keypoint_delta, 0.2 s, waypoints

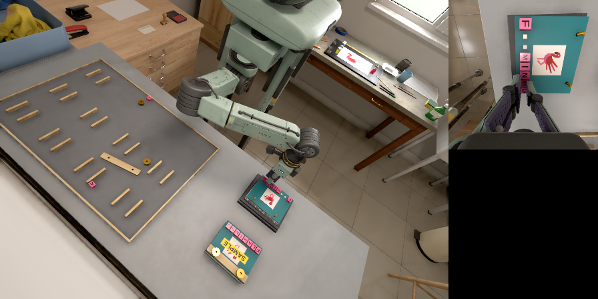R 371 693 375, 0 100 1, -61 0 -79, 9. Base. Camera 1554, 21 80 55, 97 -26 0

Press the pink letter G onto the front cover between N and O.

R500500500495500493505500507 B500500500
